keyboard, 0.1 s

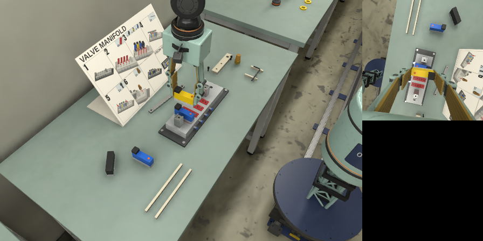R 15 681 667, -1 100 -1, -88 -1 48, 75. Camera 1733, 0 78 63, 100 0 0

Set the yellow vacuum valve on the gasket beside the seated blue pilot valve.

> d5 f18 w6 e1 x10
